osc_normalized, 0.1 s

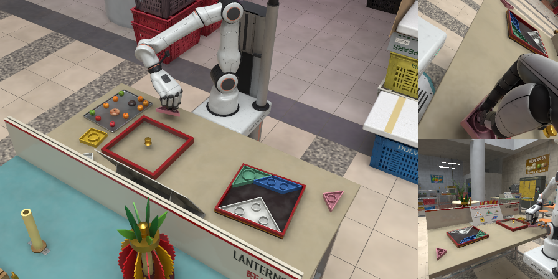R 343 -104 69, 0 0 -100, 15 99 0, 0, tips 22 58 176, 23 75 178, 9 63 89, -14 60 80, -31 59 73. Base. Camera 1650 963 1348, -63 -41 -66, -56 83 2

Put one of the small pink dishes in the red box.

[0.023, 0.045, 0.067, 0.001, 0.002, -0.042, 1.00, 0.000, 0.000, 0.000, 0.000, 0.000, 0.000, 0.000, 0.000, 0.000, 0.000, 0.000, 0.000, 0.000, 0.000, 0.000, 0.000, 0.000, 0.000]
